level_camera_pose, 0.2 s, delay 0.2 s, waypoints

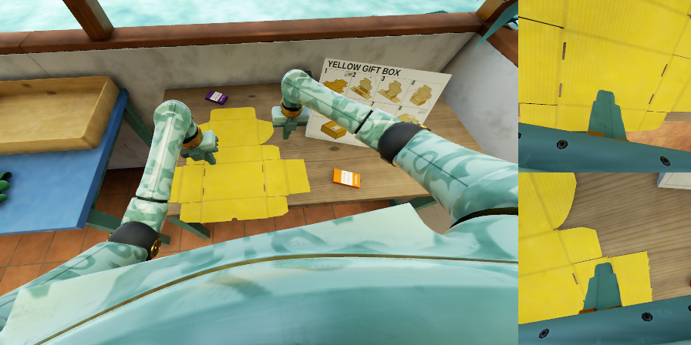R 98 547 437, 0 100 0, 100 0 7, 0. L -159 542 326, 22 98 2, 97 -22 7, 0. Base. Head -12 63. Camera 671, 0 89 46, 100 0 0
R524637359500600500600500507000 L460635331522598502597478507000 B500500500 E500500

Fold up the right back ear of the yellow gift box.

R524646359500600500600500507000 L460645331521598502597479508000 B500500499
